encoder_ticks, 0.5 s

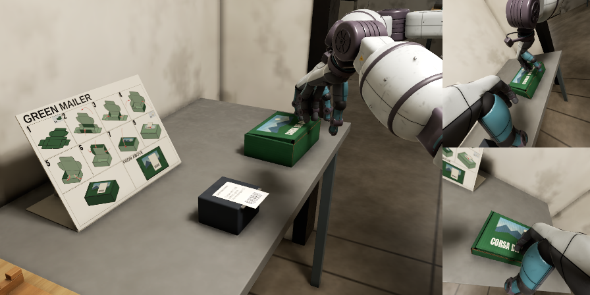R joints 109 30 -86 110 60 -97 101, 678 0 138, -22 9 -97, 89 -38 -23, 70, tips 22 13 153, 30 104 155, 6 103 154. L joints 68 65 -30 125 79 -74 3, 616 256 218, 1 -1 -100, -71 70 -1, 70, tips 21 -13 153, 30 -103 155, 6 -104 154. Torso joints 430. Base. Camera 477 1266 596, 34 -84 -42, -93 -38 0
3287,2393,1073,3305,2727,939,3192,70,22,13,153,30,104,155,6,103,154,2827,2783,1704,3465,2945,1211,2083,70,21,-13,153,30,-103,155,6,-104,154,430,0,0,2048

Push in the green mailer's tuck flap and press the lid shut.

3263,2391,1062,3294,2700,956,3191,70,21,13,153,30,103,155,6,103,155,2827,2783,1704,3465,2945,1212,2083,70,22,-12,154,30,-103,154,5,-104,154,430,0,0,2048
